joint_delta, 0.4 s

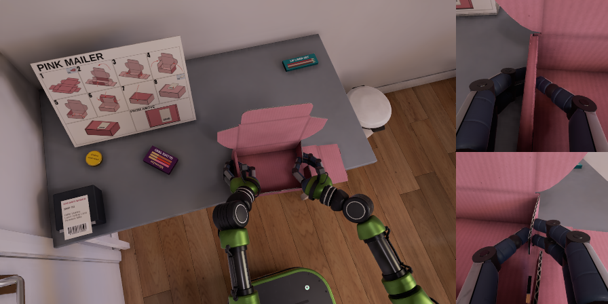R joints -8 -10 104 49 -43 47, 589 -115 811, 90 -4 -43, 1 -99 11, 0, tips 0 -9 145, 12 9 147, -12 6 146. L joints -7 1 96 45 -56 56, 633 101 793, 80 -2 -60, -10 -99 -10, 5, tips 0 12 143, 12 -11 146, -12 -10 145. Torso joints 563. Base. Camera 348 259 1770, 32 -14 -94, -28 -96 5

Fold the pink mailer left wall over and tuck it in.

R499500498502502491501t500509496i500482491m500499500 L503503467535527447496t500493497i500507498m500506498 T499 B500500500
